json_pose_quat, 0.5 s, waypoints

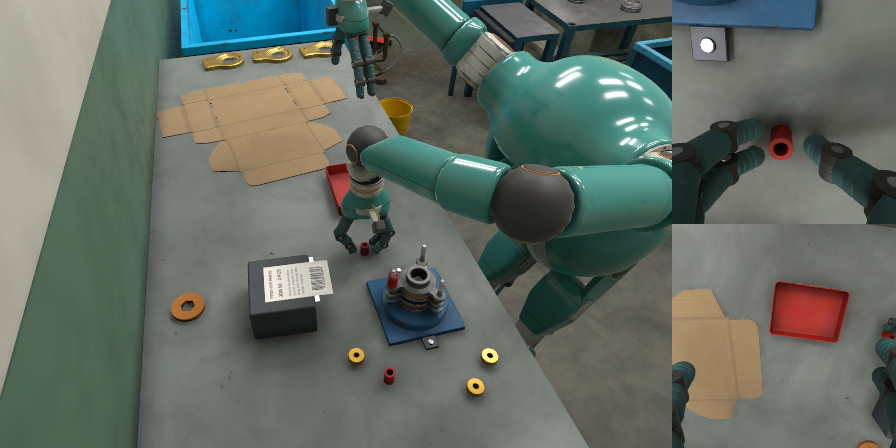R 400 -259 272, 0 0 -100, 0 100 0, 126, tips 0 -75 146, 12 74 147, -12 74 147. L 473 -28 25, 1 0 -100, 98 -18 1, 28, tips 0 23 146, 12 -22 147, -12 -22 146. Base. Camera 772 549 715, -27 -66 -70, -92 40 -1
{"right": {"position": [0.400, -0.259, 0.272], "rotation": [0.000, -0.001, -1.000, 0.000], "gripper": 0.126, "thumb": [0.000, -0.075, 0.146], "index": [0.012, 0.074, 0.147], "middle": [-0.012, 0.074, 0.147]}, "left": {"position": [0.473, -0.028, 0.025], "rotation": [0.000, 0.769, 0.639, 0.004], "gripper": 0.028, "thumb": [0.000, 0.023, 0.146], "index": [0.012, -0.022, 0.147], "middle": [-0.012, -0.022, 0.146]}, "base": [0.000, 0.000, 0.000]}

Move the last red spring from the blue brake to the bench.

{"left": {"position": [0.475, -0.007, 0.119], "rotation": [0.002, 0.835, 0.551, 0.003], "middle": [-0.012, -0.022, 0.147]}}
